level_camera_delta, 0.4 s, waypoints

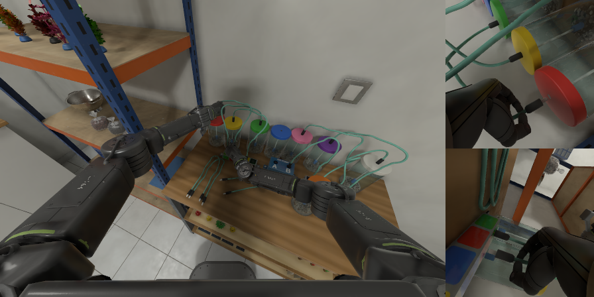R 62 584 521, 29 30 91, -91 -21 36, 0, tips 15 31 90, 16 44 91, 6 38 53, -8 36 47, -18 35 42. L -37 439 655, -25 35 90, -97 -4 -25, 0, tips 16 -29 91, 16 -43 92, 5 -38 52, -8 -37 46, -18 -35 42. Base. Head 0 49. Camera 672, 0 75 66, 100 0 0

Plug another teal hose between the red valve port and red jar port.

R499503500t504523484i506478480m500500500r500500500l501499501 L502503501500500500501t501485491i504516489m500500500r500499499l500500500 B500500500 E501500
